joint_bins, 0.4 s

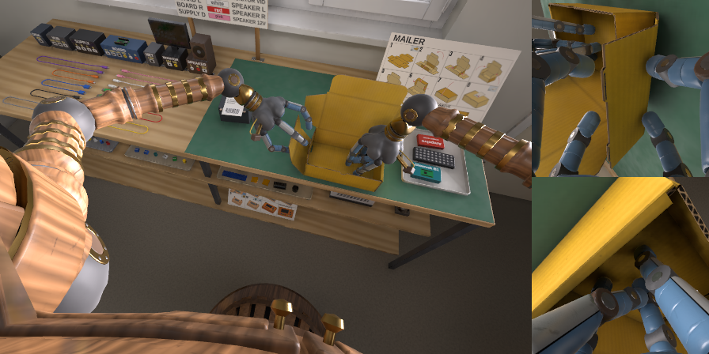R joints 48 72 -102 97 78 -71 -40, 676 -170 792, 1 22 -98, -1 98 22, 0, tips 0 28 159, 30 5 190, -1 36 190, -31 3 189. L joints 53 69 -102 94 115 -50 -22, 676 63 866, -1 -79 -62, -70 44 -56, 80, tips 0 50 179, 50 0 179, 0 -49 179, -51 1 179. Torso joints 314. Base. Camera 100 19 1543, 50 14 -86, 26 -97 0

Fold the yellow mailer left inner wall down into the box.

128 128 128 128 128 128 128 0 128 128 128 129 128 128 128 129 128 127 128 128 115 134 131 136 124 138 148 103 128 127 128 128 128 128 128 128 128 128 128 127 128 128 128 128
